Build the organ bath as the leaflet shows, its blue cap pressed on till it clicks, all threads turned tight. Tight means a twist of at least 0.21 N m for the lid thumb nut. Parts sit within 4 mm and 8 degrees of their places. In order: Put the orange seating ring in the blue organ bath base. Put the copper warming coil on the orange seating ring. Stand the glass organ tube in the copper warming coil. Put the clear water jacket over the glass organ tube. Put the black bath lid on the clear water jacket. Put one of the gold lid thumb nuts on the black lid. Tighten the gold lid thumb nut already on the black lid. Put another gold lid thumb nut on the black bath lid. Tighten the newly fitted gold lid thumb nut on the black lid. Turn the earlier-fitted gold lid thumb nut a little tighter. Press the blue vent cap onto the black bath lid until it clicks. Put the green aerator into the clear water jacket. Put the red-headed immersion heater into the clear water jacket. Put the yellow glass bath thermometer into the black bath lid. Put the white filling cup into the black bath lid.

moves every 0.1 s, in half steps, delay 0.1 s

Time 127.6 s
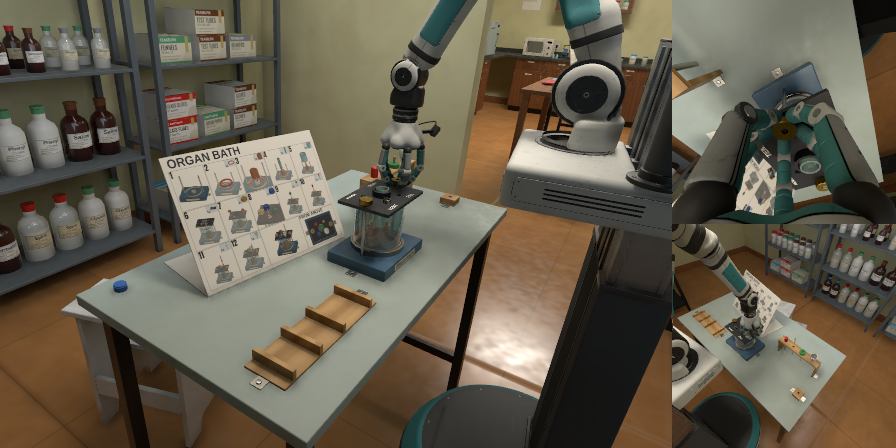C525 R547593518500600500439500421024t500482646i517494646m513517645r487518645l482494646e597446489

R498496501501606502500
R498496501501604502500
R498496501500604500500
R498496504500606500500
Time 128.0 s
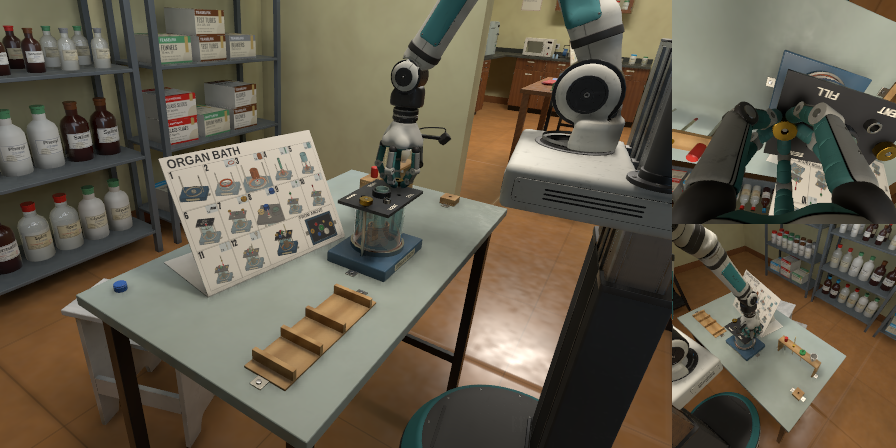C525 R547593517500600500401500486024t500482646i517494646m513517645r488518645l482494646e597446489

R498496504501606502500
R498496504501606502500r506490494l512504493
R498496504501606502500
R499496506500606500500
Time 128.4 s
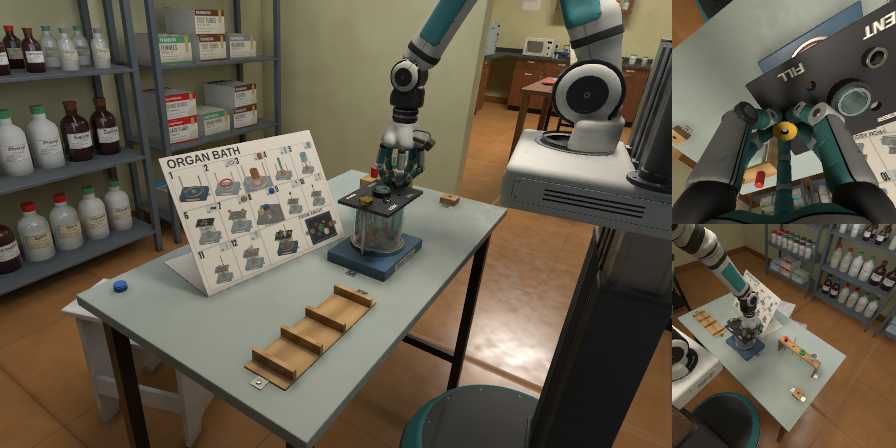C525 R547593517500600500420500560024t500482646i518493646m514517645r488517645l482493646e596446489

R499496506500606500500
R500496507501606502500
R502496506501606502500
R502496506501606502500i486506492r506492495l512504494
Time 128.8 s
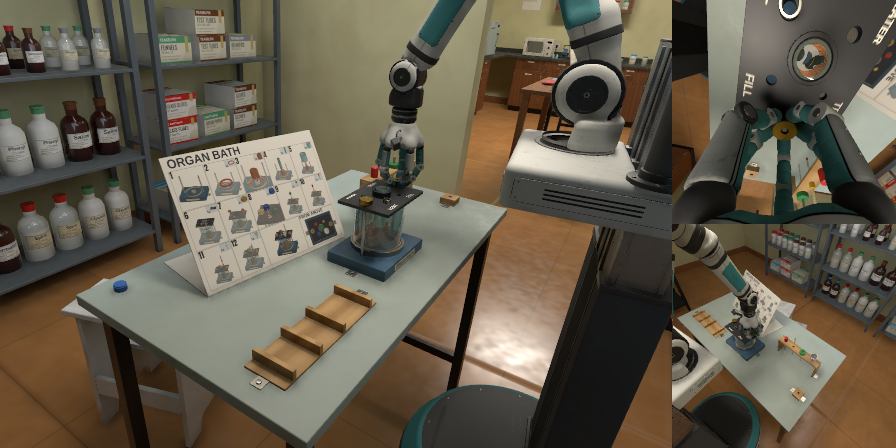C525 R547593517500600500485500599024t500482646i518493646m514516645r488517645l482493646e596446489

R502496506500606500500
R503496505500604500500
R503496505502604499500
R503496505502606499500
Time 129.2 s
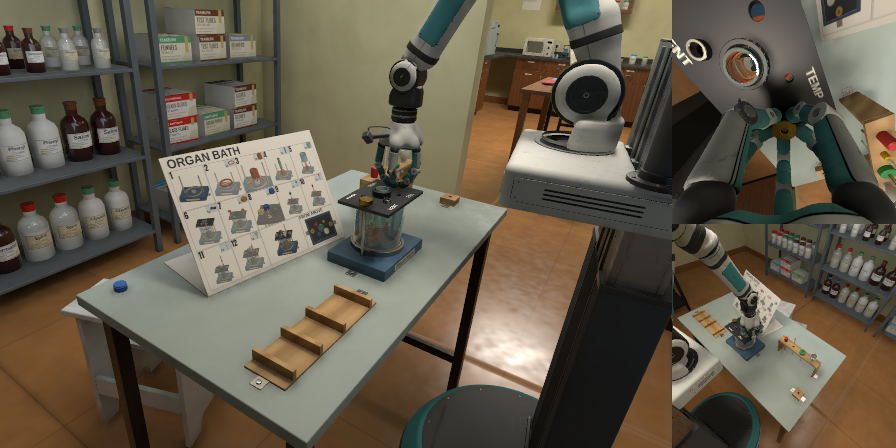C525 R546593517500600499559500581024t500481646i517493646m513516645r487517645l482492646e596446489

R505496504500606500500
R505496504500606500500
R505496504500606500500t501511495i486506492m494492495l512505493
R505494504502606499500
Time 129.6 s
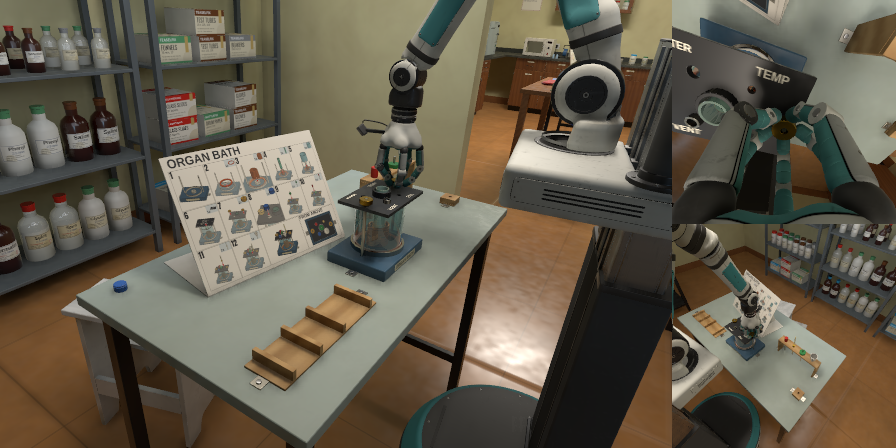C525 R546593518500600499599500516024t500482646i517493646m513516645r487517645l482492646e596446490

R506494501502582499500
R506496501500540500500
hold
hold
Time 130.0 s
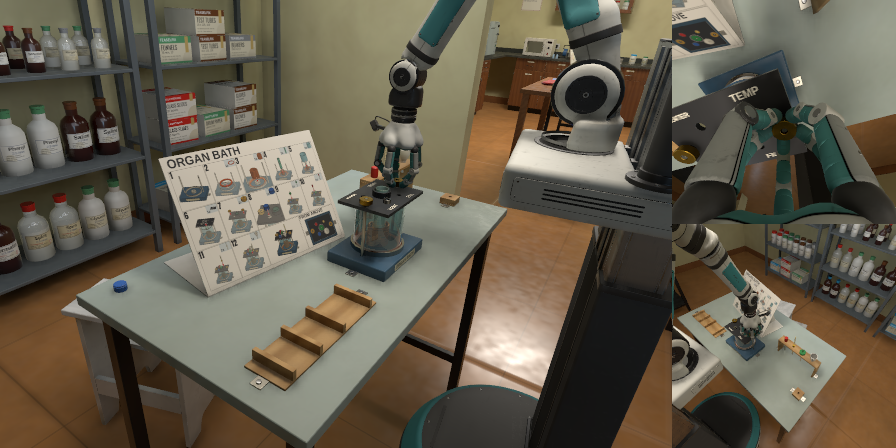C525 R546593518500600500595500469024t500482646i517494646m513517645r487517645l482493646e596446489

R503498500500500500500
hold
Ri485504492r507491495
hold
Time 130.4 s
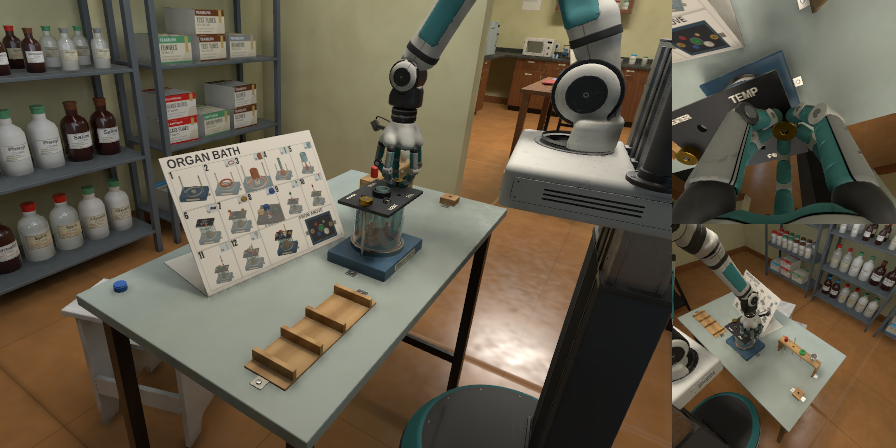C525 R546593518500600500595500468024t500483646i517494646m513517645r487518645l482493646e596446489

R503498500500500500500
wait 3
Rt501509495i486504492
R504496499500494500500t500504498i493502497m497496498r503496498l506502497
R506494501500490500500t500499500i500500501m500500501r500500501l500500501
R507496500500490500500i501500500m501500500r500501500l499500500
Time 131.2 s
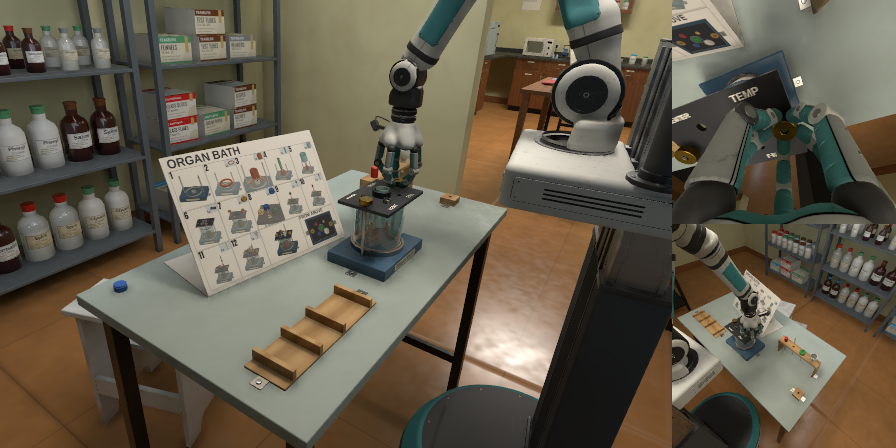C525 R546593518500600500596500472026t500481646i518494647m513517646r486518646l481492646e596446489

R506496498500484500500m501501500r500501500
R504498499500450500500t500500499i501500499r500501499l499501499
R504498499500414500500t500499499i501500499m501502500r499502500l499501499
R503498500500396500500t500497499i502499499m502503500r498503500l497501499
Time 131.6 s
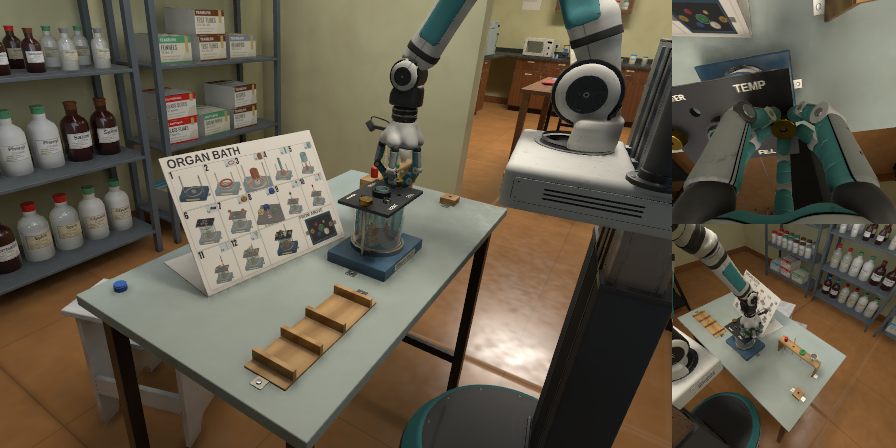C525 R547593518500600500600500507029t500479646i520494646m514518646r486519646l479491647e597446489

R503498500500392500500i502498499m501502500r499502500
R503498500500392500500m500500499r500500499
R503498500500392500500i501499500m499499500r501499500l500499500
R503498500500392500500t500498500i502500500l500500501
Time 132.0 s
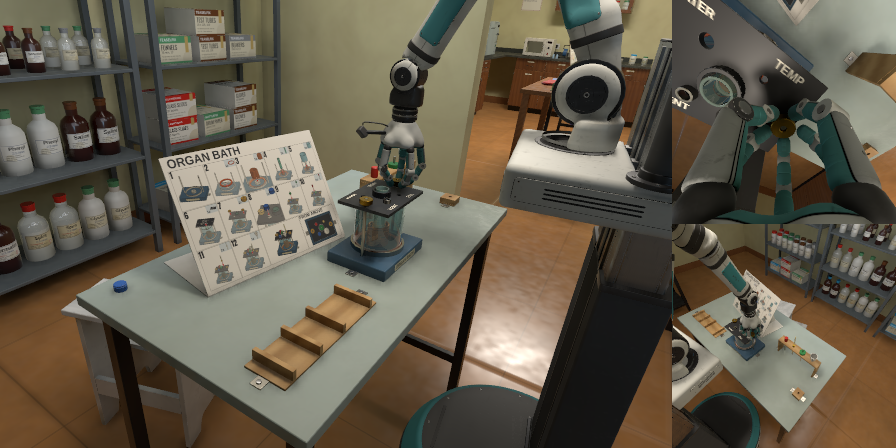C525 R547592518500600500565500576032t500477646i522492646m515519645r485520645l477492646e597446489

R503498500500392500500t500498501i502500501m500500501r500500501l499500501
R501498502500392500500
R501498502500392500500m500501501
R503500500500392500500
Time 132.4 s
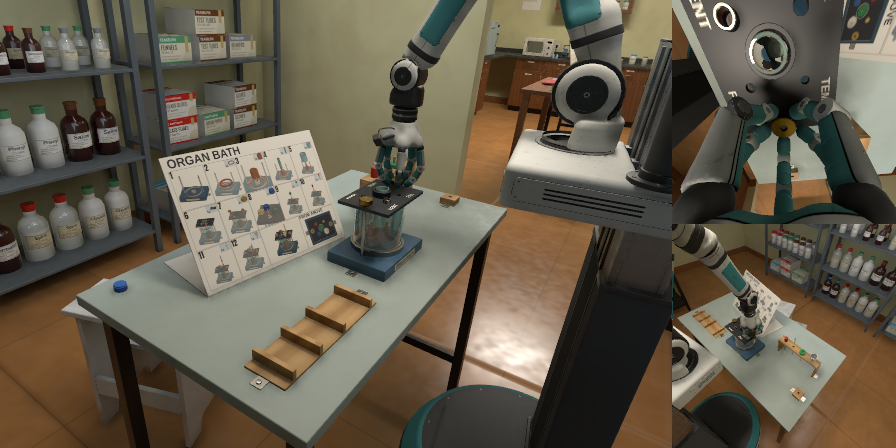C525 R547592518500600500491500600034t500475647i524492646m515520646r485520646l476492647e597446489

R503500500500392500500
R502498499500392500500
R502498499500392500500
R503498500500392500500
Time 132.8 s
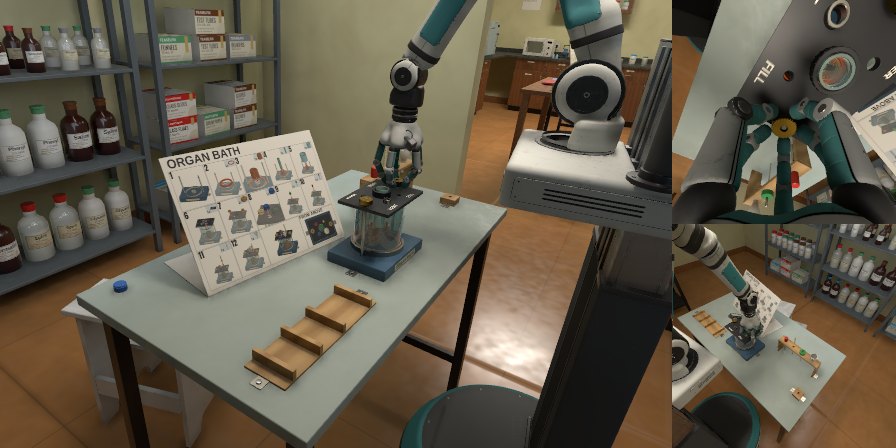C525 R547592517500600501422500563034t500475647i524492646m514520647r485520646l476492647e597446489

R503498500500394500500
R503498500500394500500
R503500500500392500500
R503500500500392500500
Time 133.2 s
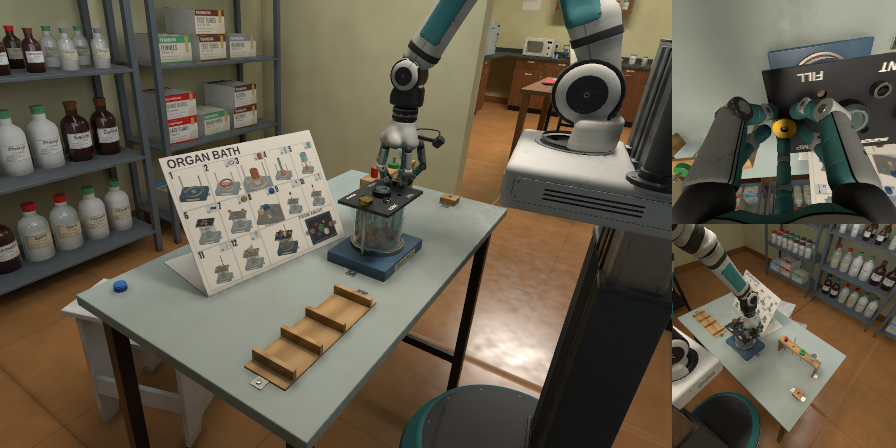C525 R547592518500600500401500489034t500475647i524492646m514520647r485520646l476492647e597446489

R501498502500392500500
R501498502500392500500
R503498500500392500500
R503498500500392500500
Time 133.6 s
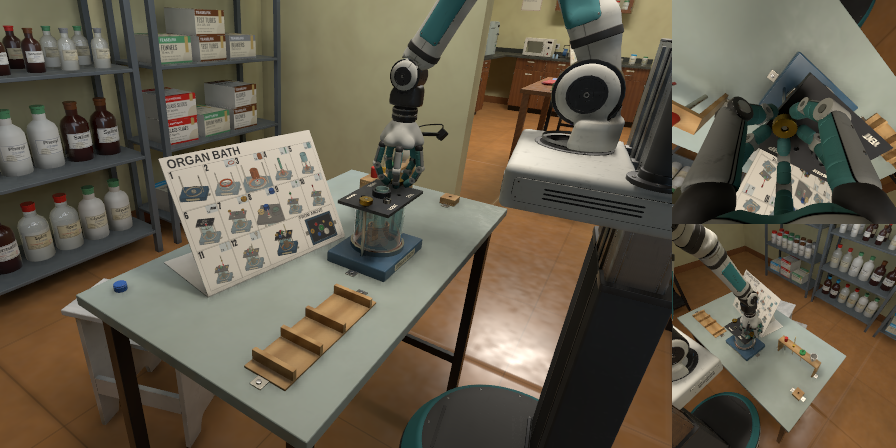C525 R547593518500600500439500421034t500475647i524492646m514520647r485520646l476492647e597446489

R503498500500392500500
R503498500500392500500
R503498500500394500500
R503498500501394502500
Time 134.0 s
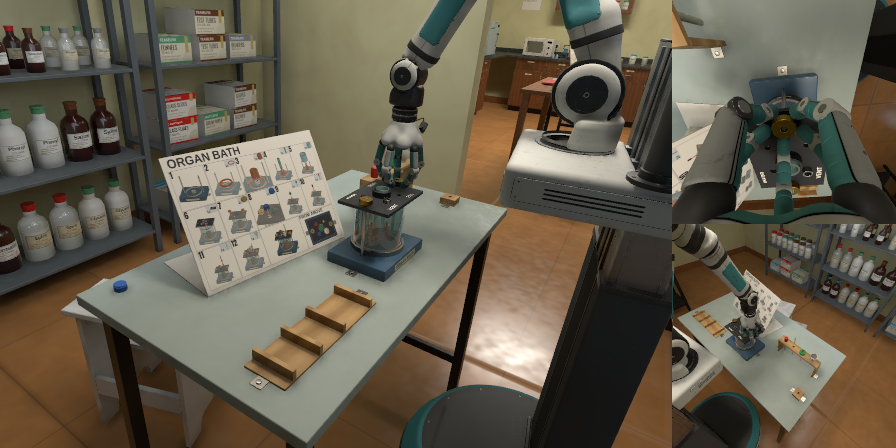C525 R547592518500600500513500401034t500475647i524492646m514520647r485520646l476492647e597446489

R503500500501392502500
R503500500500410500500t500503500i497501500m498497500r502498500l503501500
R503498500500448500500t500507500i494502500m496495500r504495500l506502500
R503498500500478500500t500510500i491503500m494492500r506493500l509503500
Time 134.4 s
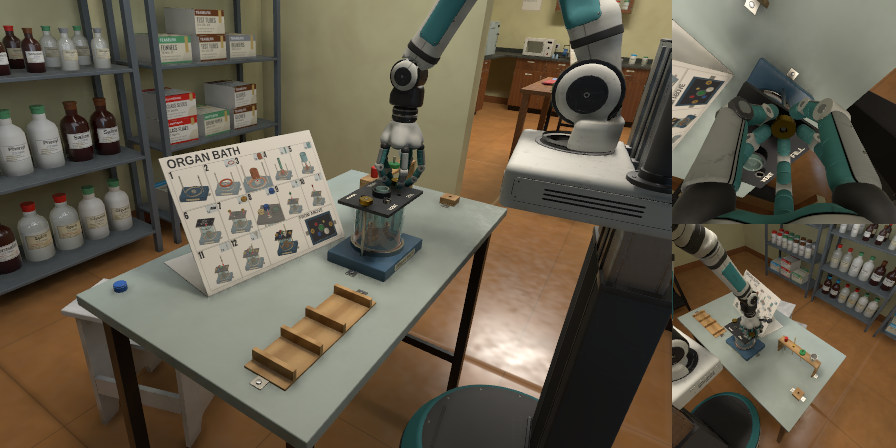C525 R547592518500600500568500427029t500477647i522493647m513518647r486519646l478493647e597446489

R503498500500490500500t500505500i495502500m497496500r503496500l505502500
R503500500500514500500t500502499i498501499m499498499r502498499l503501498
R503500500500558500500t500505496i492502495m495493495r505493495l509503495
R503500500500592500500t500510494i487504492m491488491r508488492l515505491
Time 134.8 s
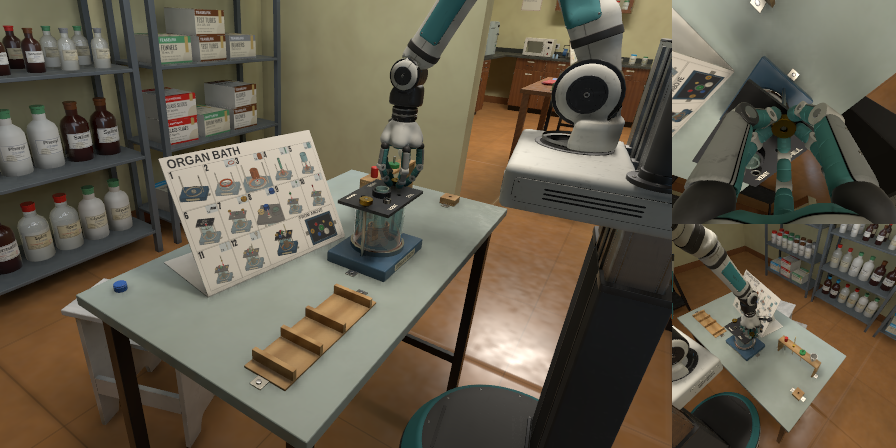C525 R547592518500600500550500413024t500481647i519493647m512516647r488517647l480494647e597446489

R503500500500604500500t500511494i485506491m489487491r509486491l517505491
R503498500500606500500
R503498500500606500500
R501498502501606502500i486505492
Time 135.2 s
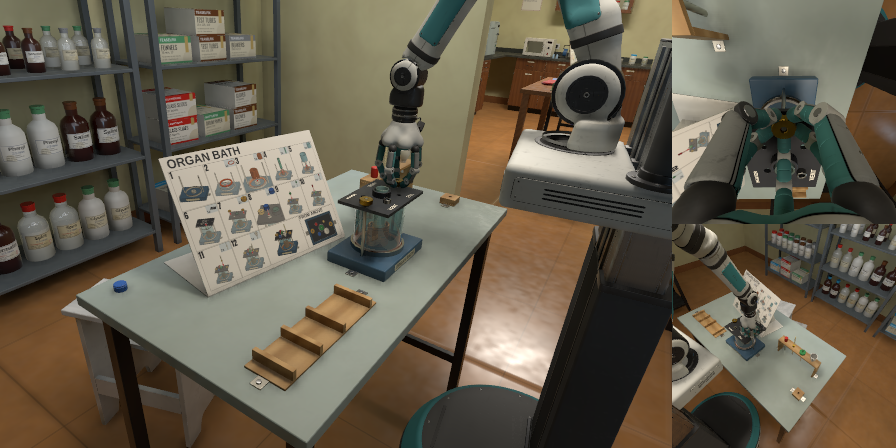C525 R547593518500600500484500401023t500481646i519494646m512515647r488516646l480494647e597446489

R501498502501606502500l516504491
R501498502500606500500
R501498502500606500500
R501498502500606500500
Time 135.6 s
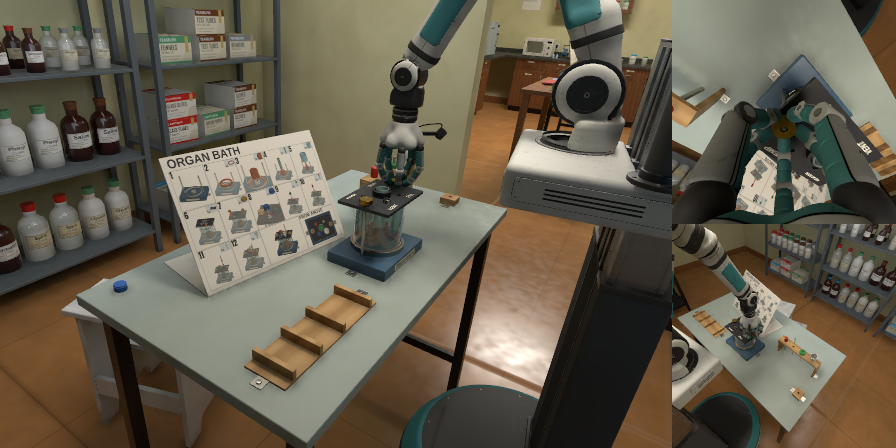C525 R547593517500600500419500441023t500481646i519494646m512515647r488516646l481494647e597446489

R501498502500604500500
R501498502500604500500
R501496502501606502500
R502496503501606502500
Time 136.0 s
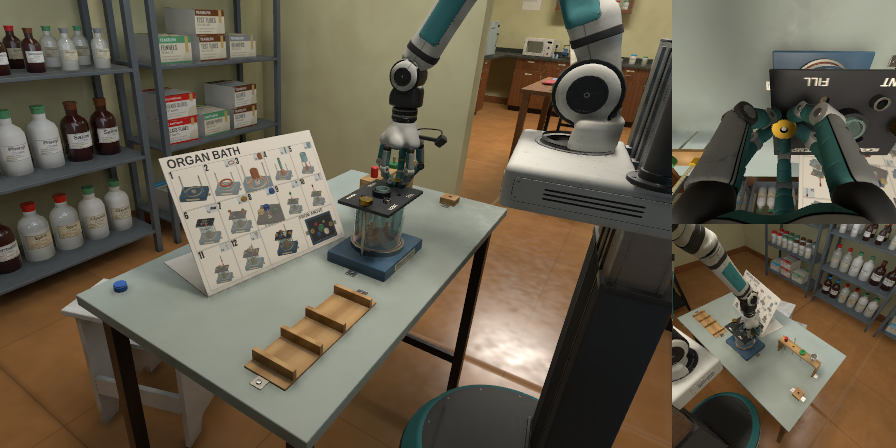C525 R547593517500600500401500515023t500481646i519494646m512515647r488516646l481494647e597446489

R502498503500606500500m488489491l516503492
R502498503500606500500
R502496503500606500500
R502496503501606502500
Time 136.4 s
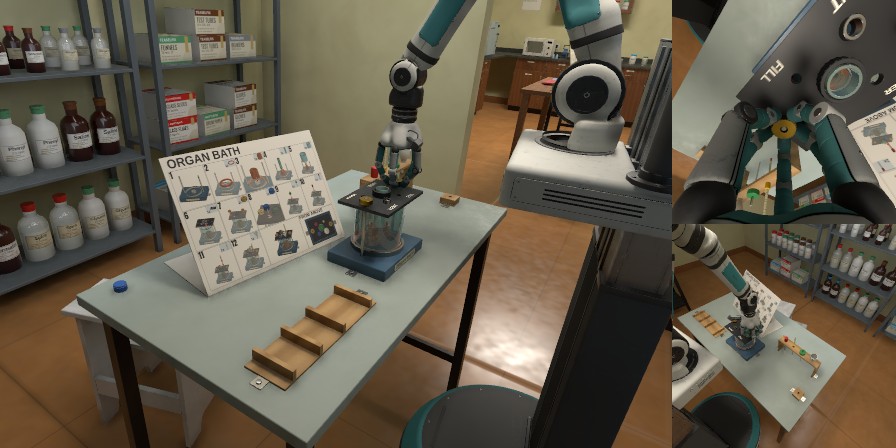C525 R547593517501600500440500580023t500481646i519494646m512515646r488516646l481493647e596446489

R502496503501606502500
R504496502500604500500
R504496502500604500500
R504496502500606500500
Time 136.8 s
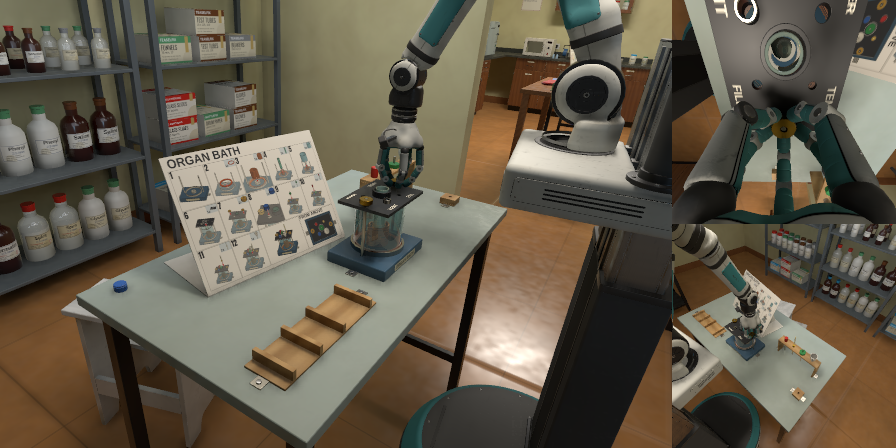C525 R547593517501600500514500599023t500481646i519494646m511515646r488516646l481493647e596446489

R504496502501606502500
R504496502501606502500
R504496502500606500500
R504496502500606500500
